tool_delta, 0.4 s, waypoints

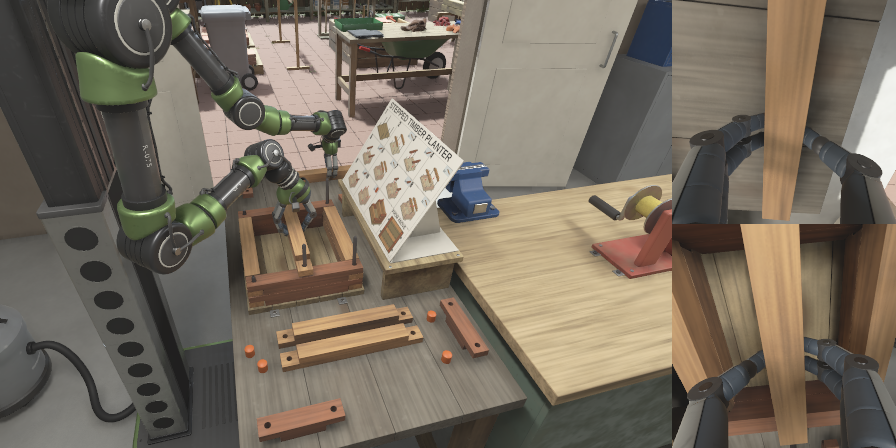R -111 679 923, -3 100 -1, -97 -4 -25, 31, tips 0 -24 144, 12 25 146, -12 25 146. L -19 776 1427, 0 100 0, -24 0 97, 31, tips 0 24 144, 12 -24 146, -12 -24 146. Base. Camera 1626, 0 59 81, 100 -1 0

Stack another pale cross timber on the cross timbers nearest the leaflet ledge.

R500501503500500500485t500523491i500478492m500478492 L500500494500500500485t500468485i500526489m500528489 B500500500
